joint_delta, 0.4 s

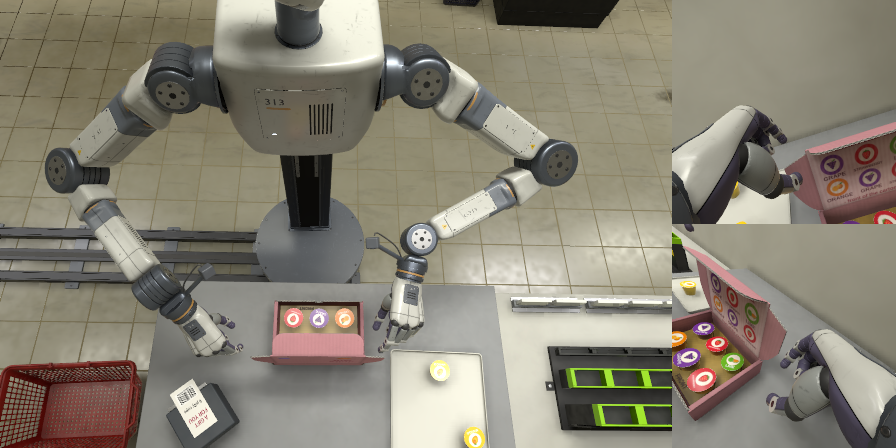R joints 16 53 -37 111 60 -41 18, 480 -171 952, -5 39 -92, 91 39 11, 25, tips 16 19 124, 16 73 125, 6 44 73, -10 40 65, -22 39 59. L joints 33 61 -70 127 -25 -47 109, 505 151 1035, 51 -40 -77, -84 -5 -53, 29, tips 15 -15 124, 15 -75 125, 7 -44 75, -10 -40 66, -21 -39 60. Torso joints 835. Base. Camera 635 17 1987, -38 5 -92, 4 100 4

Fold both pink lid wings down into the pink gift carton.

R448386582451357501759504t499498500i499504500m500500501r500500502l500499501 L687509351280942799395499t500498500i500498500m499500500r500500500l499500500 B500500500
